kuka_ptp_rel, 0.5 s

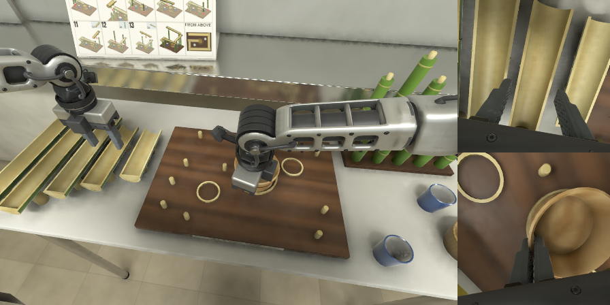R joints 77 15 -102 100 -112 78 15, 389 -4 56, 13 -1 -99, 95 -27 12, 4. L joints 92 64 -113 93 -90 69 29, 441 368 86, 0 0 -100, -1 -100 0, 58. Torso joints 446. Base. Head 8 52. Camera 113 10 513, 62 8 -78, 14 -99 0

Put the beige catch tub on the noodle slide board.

R: PTP_REL {A1 1.86, A2 0.62, A3 1.51, A4 2.02, A5 1.78, A6 1.94, A7 0.39}
R: GRIP(0.3)
L: PTP_REL {A1 0.10, A2 0.17, A3 -0.02, A4 0.35, A5 -0.15, A6 0.02, A7 0.20}
